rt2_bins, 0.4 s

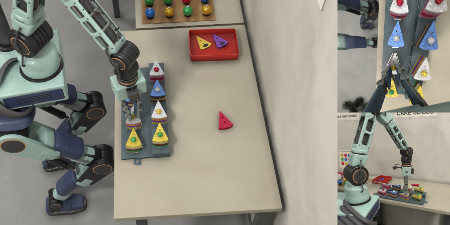R 303 -237 69, 0 0 -100, 98 20 0, 15. Base. Camera 248 -1153 1365, 11 56 -82, 98 -21 -2

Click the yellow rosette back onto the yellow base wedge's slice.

0 127 128 128 128 128 128 193 128 128 128
